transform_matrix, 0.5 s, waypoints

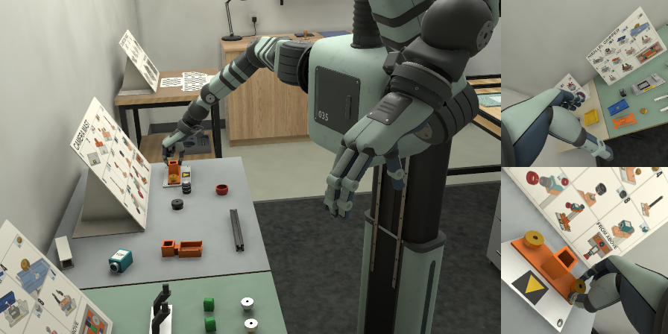R 255 -693 32, 1 0 -100, 93 -38 1, 14, tips 14 20 104, 13 56 105, 5 37 61, -8 35 53. L 397 396 442, 0 0 -100, -100 0 0, 81, tips 13 10 103, 18 -89 104, 3 -89 105, -11 -90 102. Base. Camera 750 774 710, -43 -80 -42, -87 49 -3
right matrix: 0.375 0.927 0.009 0.255 0.927 -0.375 0.003 -0.693 0.006 0.008 -1.000 0.032; gripper: 0.014; thumb: 0.014 0.020 0.104; index: 0.013 0.056 0.105; middle: 0.005 0.037 0.061; ring: -0.008 0.035 0.053
left matrix: 0.000 -1.000 -0.002 0.397 -1.000 0.000 0.000 0.396 0.000 0.002 -1.000 0.442; gripper: 0.081; thumb: 0.013 0.010 0.103; index: 0.018 -0.089 0.104; middle: 0.003 -0.089 0.105; ring: -0.011 -0.090 0.102
base: 0.000 0.000 0.000

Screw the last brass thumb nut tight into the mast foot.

right matrix: 0.376 0.927 0.009 0.255 0.927 -0.376 0.002 -0.693 0.005 0.008 -1.000 0.032; gripper: 0.008; thumb: -0.002 0.025 0.104; index: 0.028 0.051 0.105
